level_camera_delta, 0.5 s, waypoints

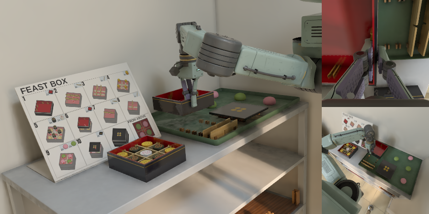R 78 345 1232, 0 100 0, 64 0 -77, 6. Base. Camera 458, -3 28 96, 100 10 0

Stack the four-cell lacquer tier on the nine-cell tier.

R543484395500497499495
